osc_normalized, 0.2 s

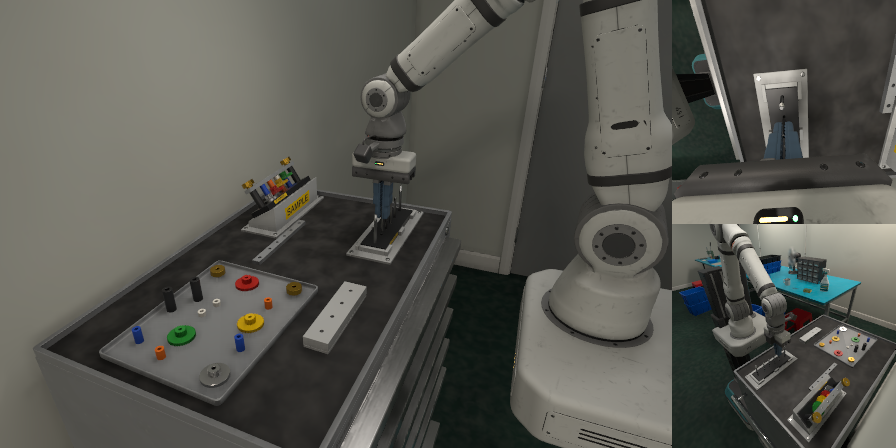R 450 -48 70, 0 0 -100, 100 -3 0, 3. Base. Camera 207 726 457, 36 -81 -46, -92 -40 -2

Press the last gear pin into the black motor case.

[0.001, 0.000, -0.008, 0.000, 0.000, 0.000, 0.99, 0.000, 0.000, 0.000]
